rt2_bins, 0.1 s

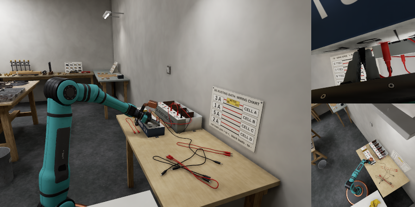R 773 182 89, 77 -46 -45, 51 86 0, 10. Camera 77 -890 619, 51 81 -28, 85 -53 1

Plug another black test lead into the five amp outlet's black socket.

0 127 128 128 128 128 128 199
